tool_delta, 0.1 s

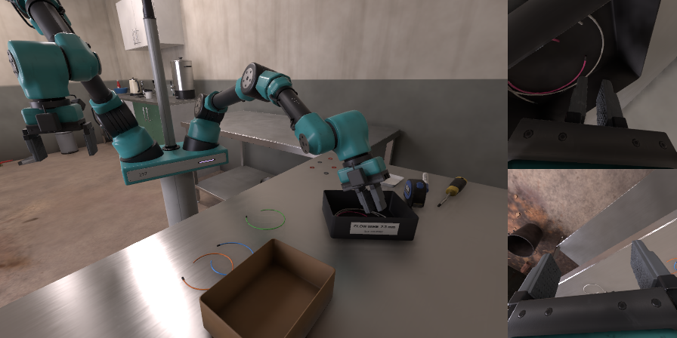R -441 160 546, 0 100 0, 95 0 30, 94. L 269 300 497, 29 84 -45, 70 -51 -51, 16. Camera 363, -1 37 93, 100 4 0

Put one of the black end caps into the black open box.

R500500500 L484501470503500504500
